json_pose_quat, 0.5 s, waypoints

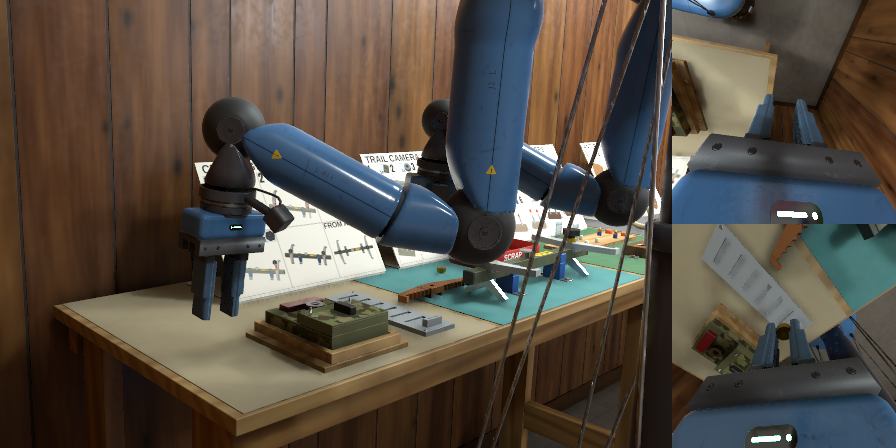R 378 -43 969, 10 5 -99, -56 -83 -9, 19. L 288 462 964, 7 8 -99, 0 100 8, 30. Base. Camera -431 922 1226, 72 -67 -18, -67 -74 2
{"right": {"position": [0.378, -0.043, 0.969], "rotation": [0.036, -0.955, 0.292, -0.039], "gripper": 0.019}, "left": {"position": [0.288, 0.462, 0.964], "rotation": [0.036, 0.001, 0.999, 0.038], "gripper": 0.030}, "base": [0.000, 0.000, 0.000]}

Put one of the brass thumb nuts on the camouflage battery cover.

{"right": {"position": [0.380, 0.077, 0.969], "rotation": [0.012, -0.996, -0.084, -0.013], "gripper": 0.000}, "left": {"position": [0.287, 0.462, 0.965], "rotation": [0.036, -0.002, 0.999, 0.037]}}
